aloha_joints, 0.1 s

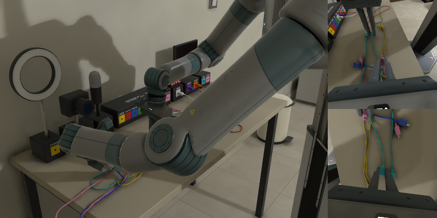R joints 21 40 -54 112 40 -88 15, 437 -225 794, 3 3 -100, 64 -77 0, 18. L joints 43 9 -61 56 86 -81 -97, 522 -59 807, -45 -54 -71, -77 63 1, 15. Torso joints 875. Base. Camera 397 848 1425, 1 -91 -41, -100 -1 0
[0.749, 0.149, -1.062, 0.983, 1.508, -1.412, -1.697, 0.11, 0.370, 0.700, -0.944, 1.954, 0.690, -1.537, 0.259, 0.14, 0.875, 0.000, 0.000, 0.000]

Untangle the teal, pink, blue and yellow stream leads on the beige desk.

[0.748, 0.150, -1.061, 0.987, 1.508, -1.412, -1.696, 0.09, 0.352, 0.747, -0.967, 1.968, 0.690, -1.481, 0.163, 0.12, 0.875, 0.000, 0.000, 0.000]
